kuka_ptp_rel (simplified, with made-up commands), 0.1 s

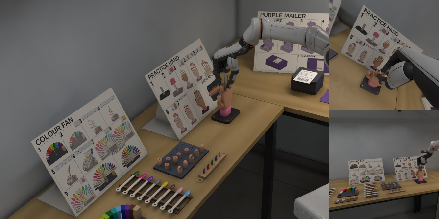R joints -1 17 84 9 56 -50, 717 109 168, -2 6 -100, 90 44 1, 7, tips 22 45 177, 23 83 179, 9 64 90, -14 61 80, -31 59 72. Torso joints 309. Base. Camera -857 1221 1200, 76 -40 -51, -49 -87 -6

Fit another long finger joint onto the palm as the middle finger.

PTP_REL {A1 -0.14, A2 -0.20, A3 -0.35, A4 -0.44, A5 0.53, A6 0.30}
GRIP(10.8)
SET_thumb({thumb_x 0.0, thumb_y -1.8, thumb_z 0.1})
SET_index({index_x -0.5, index_y 3.1, index_z 0.1})
SET_middle({middle_x 0.0, middle_y -0.5, middle_z 1.1})
SET_ring({ring_x -0.7, ring_y 0.0, ring_z 1.2})
